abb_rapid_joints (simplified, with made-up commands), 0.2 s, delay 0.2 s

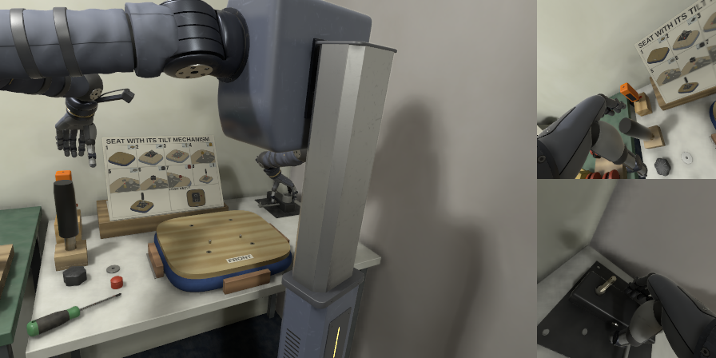R joints 27 17 4 42 -25 -75 101, 491 -509 36, 0 0 -100, -27 -96 0, 73, tips 15 3 125, 21 91 126, 4 91 125, -12 92 122, -27 92 108. L joints 66 73 -83 125 42 -61 64, 480 286 330, 0 0 -100, -100 0 0, 96, tips 15 12 123, 21 -106 124, 4 -106 125, -13 -107 122, -28 -104 102. Torso joints 862. Base. Camera -452 533 589, 67 -67 -31, -69 -72 8
T_ROB_R: MoveAbsJ [26.8,16.9,3.6,41.8,-24.6,-74.9,101.3], v10, fine, tool0;
T_ROB_R: g_MoveTo 73.4;
T_ROB_R: Set_thumb [15.1,2.6,124.7];
T_ROB_R: Set_index [21.0,91.0,125.9];
T_ROB_R: Set_middle [4.1,91.0,125.3];
T_ROB_R: Set_ring [-12.4,92.1,121.6];
T_ROB_R: Set_little [-27.3,92.1,108.2];
T_ROB_L: MoveAbsJ [66.2,73.0,-83.2,125.4,41.7,-61.3,64.5], v10, fine, tool0;
T_ROB_L: g_MoveTo 96.0;
T_ROB_L: Set_thumb [15.1,12.0,123.1];
T_ROB_L: Set_index [21.1,-105.7,124.2];
T_ROB_L: Set_middle [4.0,-106.2,125.3];
T_ROB_L: Set_ring [-12.5,-106.9,121.5];
T_ROB_L: Set_little [-28.1,-104.4,102.2];
Set_torso [862.3];
Set_base [0.0,0.0,0.0];

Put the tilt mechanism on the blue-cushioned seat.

T_ROB_R: MoveAbsJ [27.3,16.8,3.5,40.2,-24.9,-73.9,102.0], v40, fine, tool0;
T_ROB_R: g_MoveTo 70.5;
T_ROB_R: Set_thumb [15.1,4.6,124.7];
T_ROB_R: Set_index [21.0,89.0,125.9];
T_ROB_R: Set_middle [4.1,87.0,125.3];
T_ROB_R: Set_ring [-12.5,88.1,121.6];
T_ROB_R: Set_little [-27.3,88.1,109.2];
Set_base [-0.1,0.0,0.0];
